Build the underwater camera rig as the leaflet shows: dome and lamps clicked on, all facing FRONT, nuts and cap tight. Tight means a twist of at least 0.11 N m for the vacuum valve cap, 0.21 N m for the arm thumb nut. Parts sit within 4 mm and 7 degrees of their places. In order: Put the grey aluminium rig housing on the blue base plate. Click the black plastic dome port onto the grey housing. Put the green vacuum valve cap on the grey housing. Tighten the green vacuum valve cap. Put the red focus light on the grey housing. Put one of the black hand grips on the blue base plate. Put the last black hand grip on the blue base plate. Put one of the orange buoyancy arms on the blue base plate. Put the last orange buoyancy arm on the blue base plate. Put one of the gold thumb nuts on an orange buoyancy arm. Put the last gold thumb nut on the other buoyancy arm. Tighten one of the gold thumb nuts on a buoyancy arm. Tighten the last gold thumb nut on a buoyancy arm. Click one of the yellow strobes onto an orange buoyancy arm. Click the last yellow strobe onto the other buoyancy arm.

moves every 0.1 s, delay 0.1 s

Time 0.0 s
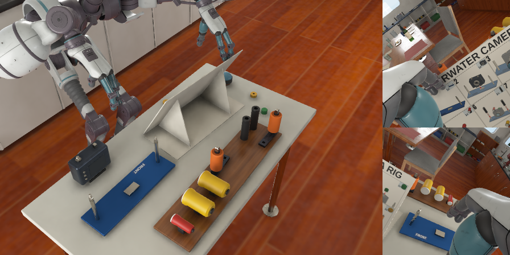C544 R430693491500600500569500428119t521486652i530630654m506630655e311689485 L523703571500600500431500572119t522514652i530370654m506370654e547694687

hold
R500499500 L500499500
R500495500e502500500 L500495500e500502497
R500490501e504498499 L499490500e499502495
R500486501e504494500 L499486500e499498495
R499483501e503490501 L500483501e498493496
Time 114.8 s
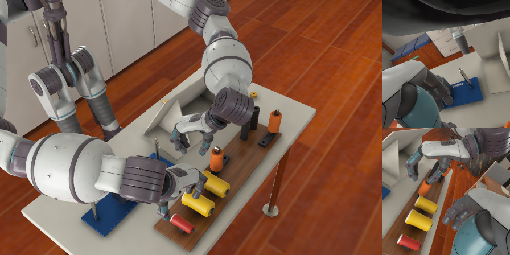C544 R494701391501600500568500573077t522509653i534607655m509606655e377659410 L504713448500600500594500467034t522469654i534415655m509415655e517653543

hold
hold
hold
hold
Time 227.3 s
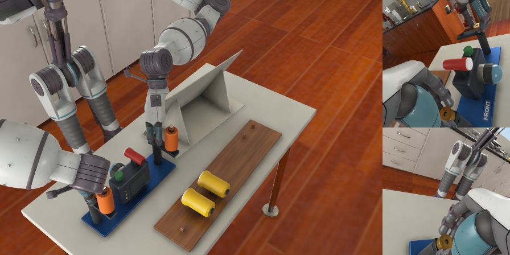C544 R426729418500600500465500594024t521534653i534579654m509578654e341627401 L472729478500600500490500600023t521464653i534421654m509421654e523678605

R500500500500514500500t502524493i499491497m500491496 L500500499500514500500t503470489i498514495m499512495
R499500501500523500500t503525492i499490497m500491497e480497503 L500500499500523500500t504469489
R499500501500532499500t504528490i498489496m500490496 L500500500500532500500t503469489i498514496m500511496
R499500501500537499500t505531488i498488496m499489495 L500500499500538500500
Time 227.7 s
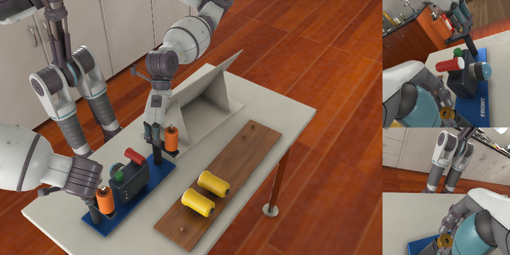C544 R426729417500600499488501599018t520538652i534577653m509576653e337627401 L472729478501600501514499599018t523461653i534423653m508424653e526673606

R499500501501539499500t505533488i497487496m499488495 L500500499500540501500t501472490i498513496
R499500501501539499500t505531488i498488496m499489495e462494509 L499500499500539501500t500475491i498512496m500509496e515465476
R499500501500539499500t505529489m500490496 L499500499501539501500t500478493i498510497m500507497
R500500501500540499500t505526491i498489497 L499500499501539501500t499481494i498508498m500506498
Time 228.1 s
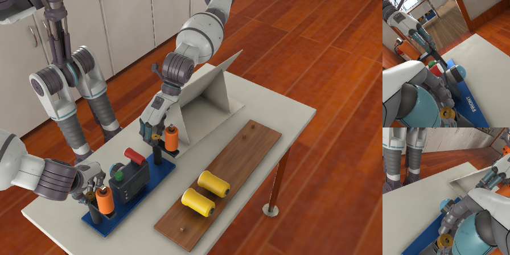C544 R426729417499600500534501594018t520539652i533577653m508576653e323626404 L472729478502600500558499582018t523461653i534423654m509423653e532659600

R500500502500540499500t505524492i498490497m500492497 L499500499501540501500t499482494i499507498
R500500501500538498500t505523492i498491497 L499500499501538501500t499483495m500505498
R500500501500535498500t504522493i498492497m500493497 L499500499501536501500t498484495i499507498
R500500501500534499500t504521494m500493498 L498500499501533501500e495499466
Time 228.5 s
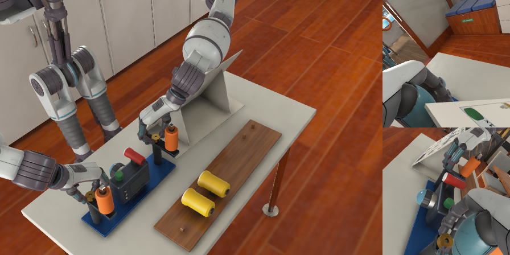C544 R426729417499600500581501558018t521538652i534578654m508576653e310624409 L472729478501600500594499535019t523462653i534423654m509423653e533656589

R500500501500531499500t504520494 L498500500501531500500
R500500501499528499500t504521493m500493497 L498500500501528500500
R501500501499520499500t504522493 L498500500501520500500
Ri499491497 L498500500501510500500
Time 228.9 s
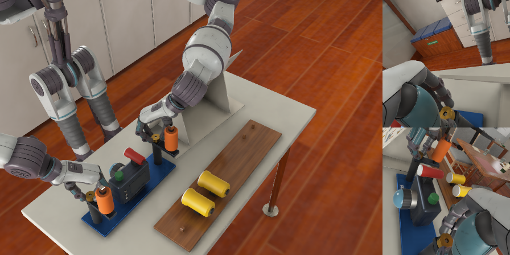C544 R426729417499600500597501524018t521538652i533578653m509577653e302622413 L472729478500600499600500499019t522462653i534423654m509423653e531656577

R501500501t504524492i498490497m500492497 Lt499482495
R501500501500500499500t504525491i498489497m500491497
L498500500
hold
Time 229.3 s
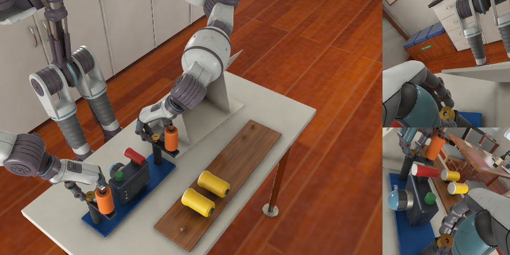C544 R426729417500600500599500516018t521539652i533578654m509577653e300622413 L472729478500600500600500490019t522462653i534423654m509423653e530656574

Rt503518495i499492498m500493498 Lt499487497i499505499m500504499
R501500501500499500500t501505499i500498499m500498499 L498500500500499500500t500496499i500501500m500501500
R501500501500498500500t500499500i500501500m500501500 Lt500501500i500499500m500499500
R501500501500497500500 L498500500500498500500
R501500501500495500500t500500499i500501500m500501500 L499500500500496500500i500499500m500499500
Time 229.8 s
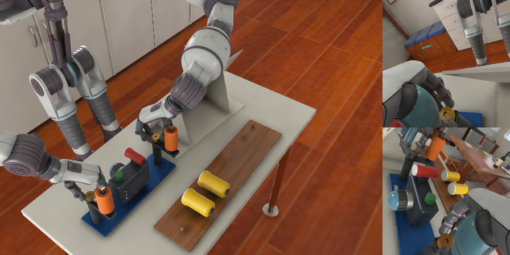C544 R426729417500600500599500517020t521537653i534578654m509577653e300622413 L472729478500600500600500491020t522463653i534423654m508422654e530656574

R500500501500488500500t500500499i500501500m500501500 L499500500500488500500t500500499i500499500m500498500e503499512
R500500501500479500500t500499500i500503500m500503500 L499500500500479500500t500502500i500496500m500497500
R500500501500472500500e519498491 L500500501500472500500
R501500501501468501500t500499500i500501500m500502500 L500501501499468501500i500498500m500499500
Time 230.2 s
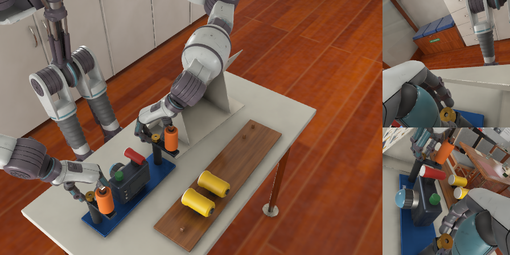C544 R426729417501600499595500533024t521535652i534580654m509579653e302623412 L472729477501600501600499507026t522467653i534421654m508420654e531656578

R502499499501466501500i500499500 L501500501499466501500t500500499e506498534
R501500500501464501500i500498500 L501500501499463500500
R501500499500461500500t500501500m500499500 L501499500499461500500
R500501500500460501500 L498500501499460500500t500500501i500499500m500499500e494523536
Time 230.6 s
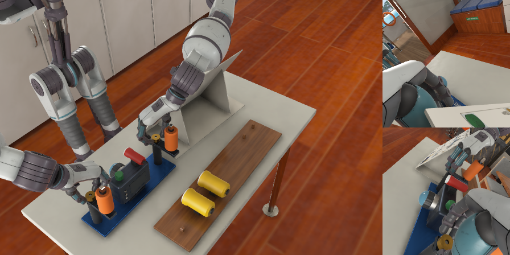C544 R426729418501600500570500572027t521534652i534581654m509581653e312623408 L472729478501600501586499551028t522467653i534419654m508419653e533655590

R500501500500460501500 L499500501498461500500t500500501m500498501e486542536
R501500500500461502500 L500501501498461500500
R501500500500460502500t500501500 L501500500498459500500
R502499499499459502500e542502491 L501498499499458499500i499499500
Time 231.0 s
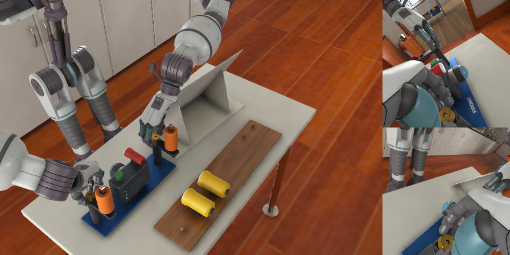C544 R426730418502600500528500596026t521534653i534580654m509580653e326625404 L471729478500600501552499585029t522467653i534418654m508418654e530666602

R500501500499462502500 L500500500499462499500
R501500499499468502500t500502500 L500500500499468499500
R500500500500479501500t500502499 L500500500499478499500
R500500500499490501500
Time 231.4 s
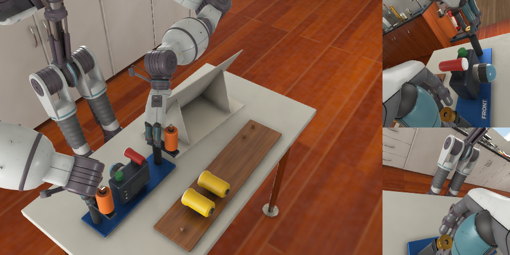C544 R426729418501600500470500596026t521534653i534580654m509580653e339627401 L472729478499600501496499600030t522467653i533417654m508417654e523678606

Rt499502499
Rt499503499
hold
Rt500499501i500500501m500500501 Lt500497500i500501500m501502500
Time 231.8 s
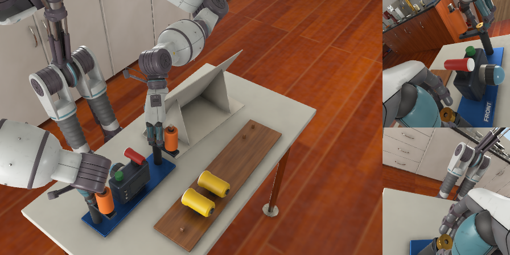C544 R426729417501600500462501593025t521534652i534580654m509580653e342627401 L472729478500600500487500599030t522467653i533417654m508417654e522681606

R500500500500501500500t500498501i500498501m500497501 L500500500500501500500t500494500i500504500m501505500
R500501500500502500500i500497501 L500500500500502500500
R500501500500503500500t501510498i499496499m500496499 L500500500500502500500t500500499i500504500m500504500
R500501500500503500500t503525493i498490496m500491496 L500500500500502500500t500497499i500499500m500501500
R500500499500503500500t504537487i498484494m499485493e500496500 L500501500500503500500t501485496i500504499m499506498
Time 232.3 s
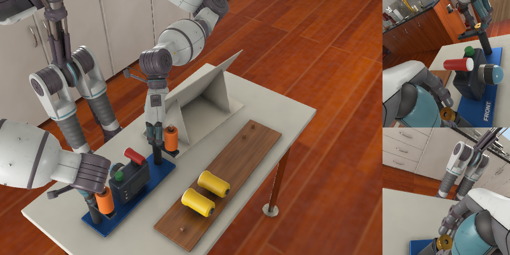C544 R426729418501600500464501593024t521533653i534578655m509578654e341627401 L472729478500600500489500599024t522465654i533421654m509421655e522680606

R500500500500504500500m499485493 L500500500500505500500t502474492i499509497m499510495
R500499501500512500500 L500500500500512500500t502479494i499507498m499508496
R499499501500521500500t504531489 L500500500500521500500t501479494i499507498m499508496
R499500501500531500500t504528491i497487496m500490496 L500500499500532500500t501477493i499508498m500509497
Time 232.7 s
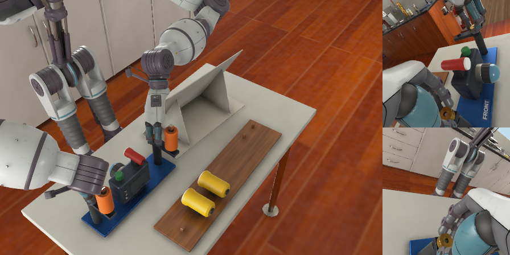C544 R426729417500600499472501596017t520538652i535576654m508575653e340626401 L472729478500600500498500600020t522463653i533422654m509423654e523678606

R499500501501538499500t505523493i497490497m500492497 L500500499501538500500t501473491i499510497m500511496
R499500501501541499500t505519495i498492498m500494498e460497509 L500500499500541501500t501471490i498511496m500512495
R499500501500541499500t504516496i498494498m500496498 L499500499500541501500t501473491i498510497m499511495
R500500501500541499500t504513497i499495499m500497499 L500500499500540501500t501475492m499510496e511474474
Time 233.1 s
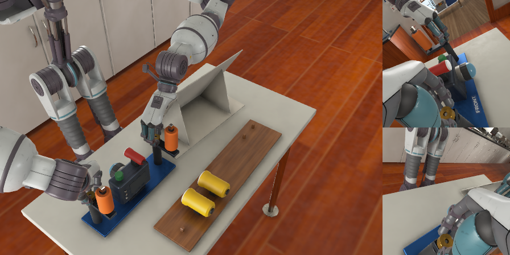C544 R426729417500600500520501598018t519537653i534576654m508576653e327626403 L472729478501600501545499589019t523462653i534423654m509423654e530666603

R500500501500541499500t505510497i498496498m500498499 L500500499501541501500t500476492i499508497
R499500501500541498500t504510498i499496499 L499500499501541501500t500477492m500509496
R499500501500539498500e467492513 L499500499501539501500t499478493
R499500501500535498500t504514496i499494498m500496498 L499500499501535501500i499508498
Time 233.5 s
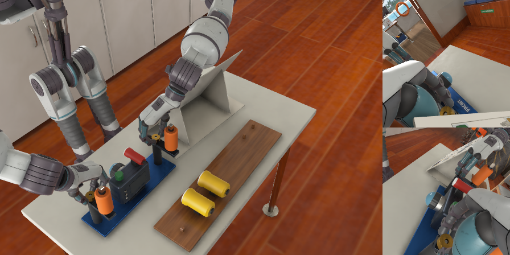C544 R426729417499600499564501577019t520537653i534577654m508576653e313624408 L472729478501600500582499557019t523462653i533422654m508423654e532659592

R500500501500532499500t504517495i498492497m500494498 L498500499501533500500t499477493i498509498
R500500501500530499500t504516495 L498500499501530500500t499477492
R500500501500528499500t505517495 L498500499501528500500
R500499501500520498500t505519494i498491497m500493497 L498500500501520500500t498478493i499508498e497496477
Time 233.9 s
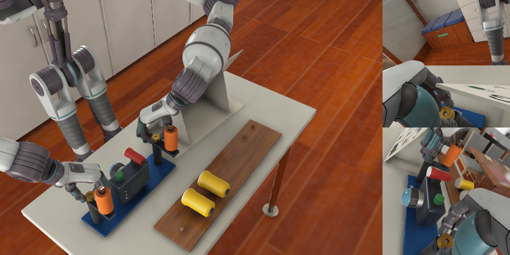C544 R426730417499600500594501533018t520537653i534577654m508576653e304622412 L472729478501600499600500508019t523462653i533422654m508423653e530659580

Rt505520494i498490497m500492497 L498500500501510500500
Rt505521494 Lt497480493m501508497
R501499501499500500500
Lt497481494i499507497m501507497
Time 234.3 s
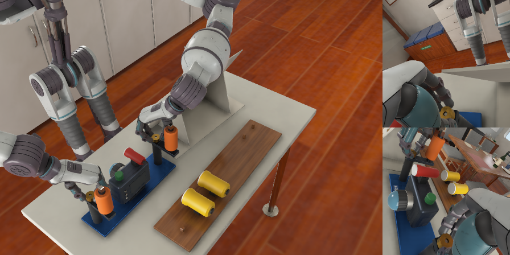C544 R426729417500600500599500516018t520538653i534577654m508576653e301622413 L472729478500600500600500490019t523462653i534422654m508423653e529658574

L498500500i499506498
Rt503514496i499493498m500495498 Lt498487496i499504498m500505498
R501500501500499500500t501504499i500498499m500498499 L498500500500499500500t499496499i499501500m500502500
R501500501500498500500t500499500i500501500m500501500 Lt500501500i500500501m499500500
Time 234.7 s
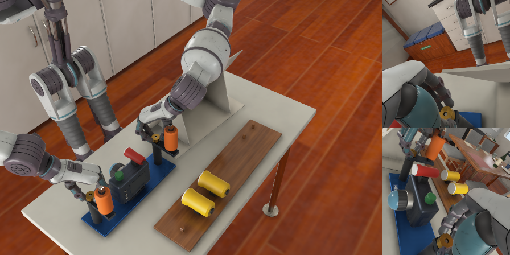C544 R426729417500600500599500516018t520537653i534577654m508576653e301622413 L472729478500600500600500490020t522463653i534422654m509423654e529658574

R500500501500498500500 L498500500500498500500i500499500m500499500
R500500500500496500500i500501500m500501500 L499500500500495500500i500499500
R500500500500488500500t501500500i500501500m500502500 L499500500500488500500t500499500i500498500m500498500
R500500501500479500500t500498500i500503500m500504500 L500500501500480500500t500501499i500497500m500497500
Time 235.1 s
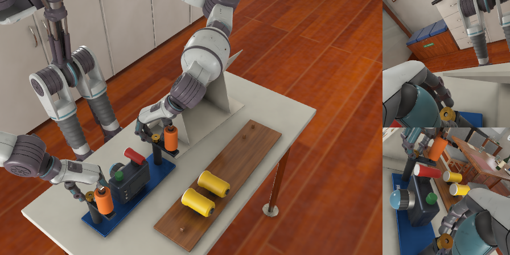C544 R426729417500600499598500519022t520535653i534578654m508577653e301622413 L472729478501600501600499494024t523466653i534421654m509422654e529658575

R500500501501472500500t500497500i499503500 L500500501499472500500t500501499m500497500
R501500500501468500500 L500501501499468500500t500501499e506500533
R501499500501466500500t500499500i500501500 L500500501499466501500
R501499500500463501500i500501500m501501500e532502487 L500499500499463501500m500499500
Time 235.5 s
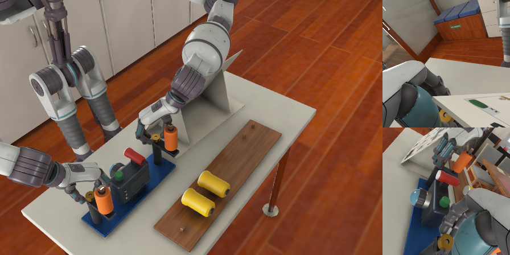C544 R426729418501600499582500557028t520533653i533582654m508581653e306623411 L471729478501600501594499534028t522467653i534418654m509419654e531659585

R501501500500460501500t501500500m501502501 L500500500499460500500i500499500m500499500e502505535
R502500499500459501500 L500500500499459500500t499500501e496518535
R500501500500460501500 L500500501498460500500
R500500500500460502500i500501500 L500500501498460500500i500499501m500499501
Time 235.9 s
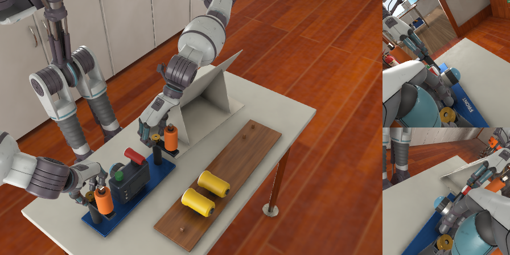C544 R426729418502600500540500592029t521533653i534582654m509583654e319624406 L472730478500600502562499578030t522468653i534418654m509418654e532661597

R500499500500459502500e543502490 L500498500498459499500
R501500500500459502500 L499500500499458500500
R501501499499463502500 L500499500499463500500
R501501499499469502500e531500495 L500500500499469499500
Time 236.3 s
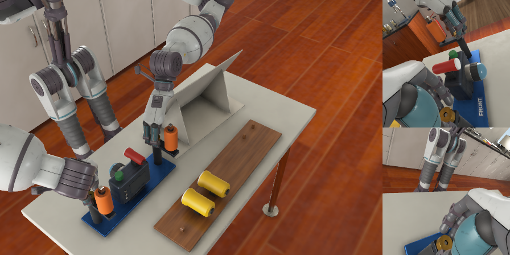C544 R426729418502600501485500599030t521533653i534583654m509583654e334626402 L471729478499600501511499599031t521468653i534417655m509417655e527671605

R500500499499480502500 L500500500499480498500
R500500499499491501500
L500499500500498499500
hold
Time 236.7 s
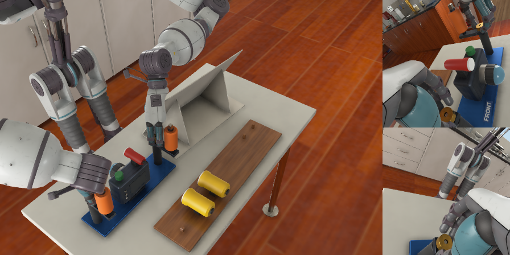C544 R426729418501600500462500593030t521533653i534583654m509583654e342626401 L472729478500600500488500599031t521468653i534417655m509417655e522680606

hold
hold
R500500500500501500500t500502500i500499500m500498500 L500501500500501500500t500497500i500504500m500503500
R500500500500502500500t500504500i500497500m500495500 L500501500500502500500t500494500i500506500m500506500
R500500500500503500500 L500501500500502500500
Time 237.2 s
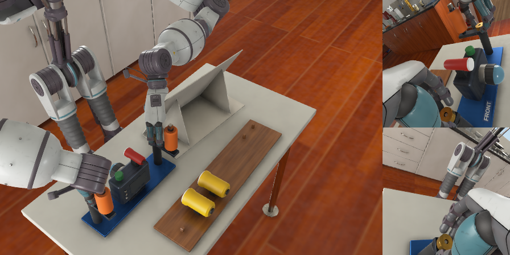C544 R426729418501600500463500593029t521533653i534583654m509582654e342626401 L472729478500600500488500599028t522466654i534419655m509418655e522679605

R500500500500503500500t500499500i500497500m500496500 L500500500500502500500t500491498i499504499m500504498
Ri500497500 L500500500500502500500t501483494i498507497m500506496
R500501500500504500500t500501500i500501500m500499500 L500500500500504500500t501485496i499505498m500505497
R500500500500511500500t501514497i499496499m500494498 L500500499500511500500t501483495i499509497m500508497
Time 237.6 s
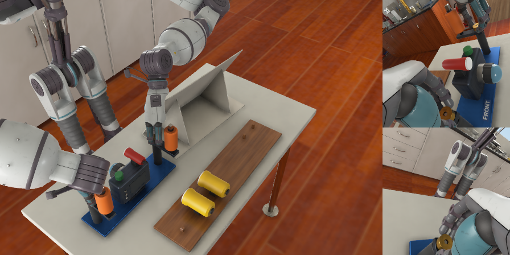C544 R426729418501600500466500594025t521533653i534579654m509578655e342626401 L471730478500600500491500600021t522463653i533422654m509421654e523679606

R499500500500520500500t502524494i499492498m499490496 L500499499500521500500t502476493i499513497m499512496
R499500500500530500500t502520494i499493498m499491496e473497504 L500500499500531500500t502472491i498514496m499513495
R499500500500538500500t503521494i499492498m499491496 L500500500500538500500
R499500500500541499500t504522493i499492497 L500500500500540501500t502475492i498510496m500510496
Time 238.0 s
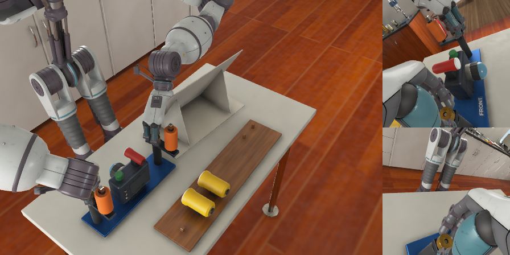C544 R426729417500600499497501600019t520537653i533578654m508575654e336626402 L471730478501600500524499597019t522463653i534424654m509423654e526672605

R499500501500540499500t505525492i498489497m500489496 L500500499500540501500t502479494i499509497m500509497
R499500501500539499500t506527491i498488496m500488495e461495511 L500500499500539501500t501482495i499507498m500507498e511473474
R499500501500540499500 L500500499501540501500t501483496i499506499m499506498
R499500501500541498500t505526492i498490497m499490496 L500500499501541501500t501484496
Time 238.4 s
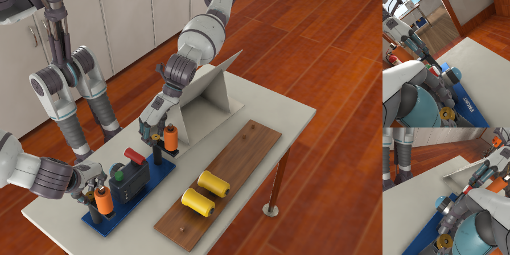C544 R426730417499600499551501586018t520537653i534577654m509574653e321625405 L472729478501600499571499571020t522463653i534423654m509422654e532660599

R498500501500539498500t505524492i498491497m499491496 L499500499501539501500t501486496i499506498m500506498
R498500501500535499500t505522494i498492498m499492497 L499500499501536501500t500488497i499505498m500505498
R499500501500533499500t505519494i499492498m500493497 L499500499501533500500t500489497i499504498m500503498
R499500501500531499500t505517495i499493498 L499500499501531500500t500490498i499503499m500503499e495496467
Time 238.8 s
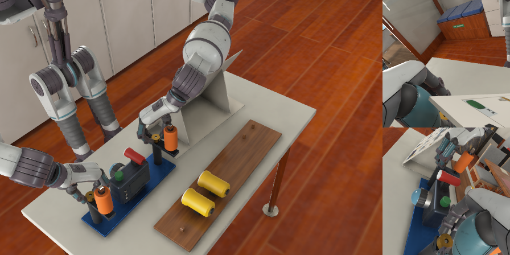C544 R426729417499600500587501550018t520538653i533578654m508575654e308623410 L472729478500600500597500526021t522464653i534423654m509422654e532658586

R499500501500528499500t504516496m500494498 L499500500501528500500t500488497i499504499
R500500502500521499500t504515496m500494498 L499500500501522500500t500485496i499506498m500506498
R500500502499511499500 L498500500501512500500t500484496i499507498
R500500502499504499500i499493498
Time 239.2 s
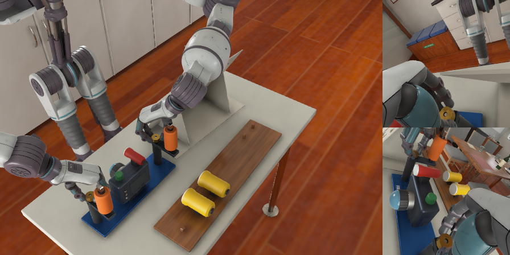C544 R426729417500600500599500517019t520537653i534578654m508575654e301622413 L472729478500600499600500491021t522464653i534423654m509422654e530658576

Lt500485496m500505498
Li499506499
Rt503512497i499495498m500496498 Lt500488497i499504499m500504499
R500500501500499500500t501505499i499498499m500498499 L499500500500499500500t500495499i500502499m500502499
R500500501500498500500t500499500i500501500m500501500 Lt500501500i500500499m500499500
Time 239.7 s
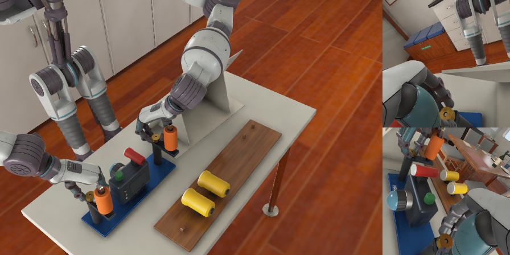C544 R426729417500600500599500515019t520537653i534578654m508575654e300622413 L472729478500600500600500490021t522464654i534423655m509422654e529657574

R500500502500497500500 L499500500500498500500i500499500
R500500501500496500500t500499500i500501500m500501500 L499500500500497500500t500501500m500499500
R500501501500489500500i500501500m500501500 L499501500500489500500i500498500m500499500
R500501501500481501500t500498500i500503500m500503500e512498494 L499501501500481500500t500502500i500497500m500497500e504500519
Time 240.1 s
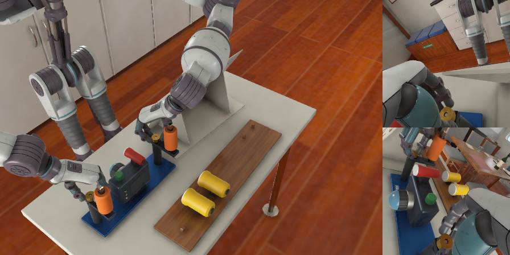C544 R426729417501600500598500519022t520535653i534579654m508576654e301622413 L472729478500600500600500493024t522466654i534422654m509421654e530658575

R500500501500473501500t500497500i500504500m500504500 L500500501500473500500t500503500i500496500m500496500
R501499501500469500500i500502500 L501499501500469500500m500497500
R501500501501466500500i500499500m500502500 L500500501499466501500t500501500
R501500500501463501500t501500500i500499500m500502500 L500500500499463500500t499499499e506498534
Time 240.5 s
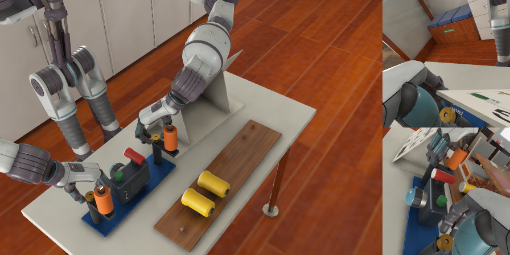C544 R426729418500600499587500550028t520533653i534583654m508580654e306622411 L472729478501600501596499526031t522469654i534418654m509418654e531658584

R501500499501460501500m501502500 L500500500499460500500
R501500499500459501500i500501500e539503486 L500499500499460500500e497514535
R500501499500460501500 L500500501498460501500
R501500500500461501500m500501500 L500500501498460500500m500499500
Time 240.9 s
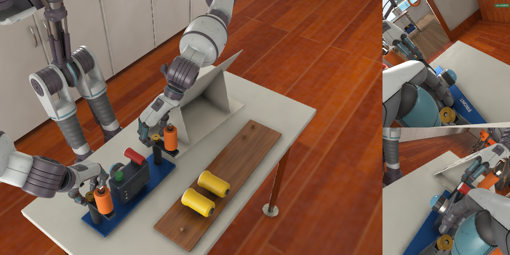C544 R426729418501600500549500587029t521533653i534582654m509582654e318624406 L472729477501600502570498572030t521468653i534417654m509417654e532659596

R501500500500461502500e541502490 L500499500498460499500i500499500
R501500500499460502500 L499499500499460499500
R501500499499462501500 L500500500499462500500
R500502499499468502500e532500495 L500500500499468499500
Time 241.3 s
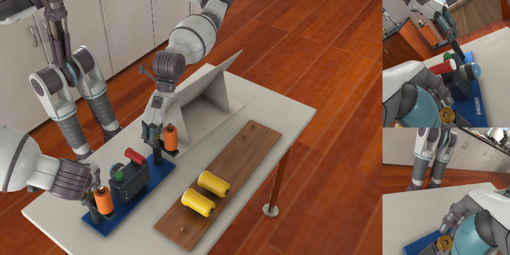C544 R426729418502600500496500600030t521532653i534582654m509583654e333625402 L471729478500600501521499598031t521468653i534417654m509416654e528669605

R500501499499477502500 L500500500499477499500
R500500499499488502500 L500499499499488499500
L500500500
hold
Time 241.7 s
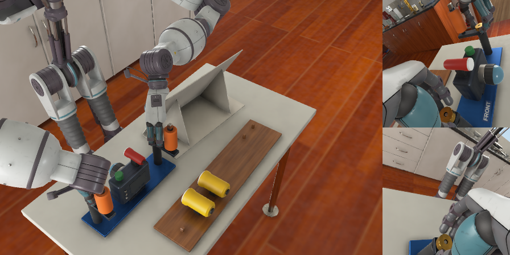C544 R426729418501600500463500593030t521532653i534582654m509583654e342625401 L472729478499600500488500599031t521468653i534417654m509416654e523678606

L500500500500500499500
hold
hold
L500500500500499500500
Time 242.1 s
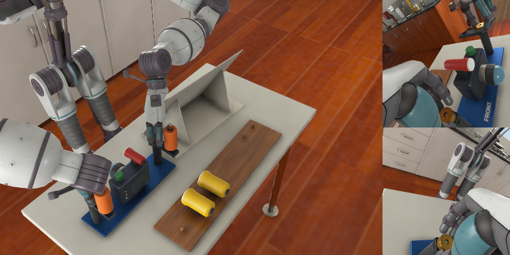C544 R426729417500600500462500593030t521532653i534583654m509583654e343625401 L472729478500600500487500599031t521468653i534417654m509416654e523679605

L500500500500498500500
L500500500500496500500
L500500500500496500500
L499500500500497500500
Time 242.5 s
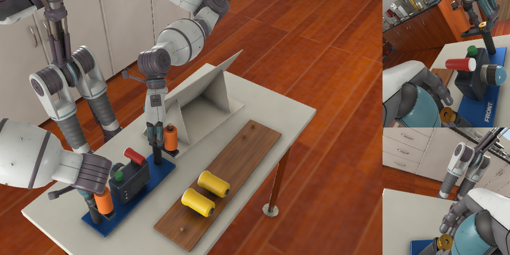C544 R426729417500600500463500593030t521532653i534583654m509583654e343625401 L472729478500600500484500599031t521468653i534417654m509416654e522679605

L500500500
hold
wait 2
L500500500500499500500
L500500500500498500500
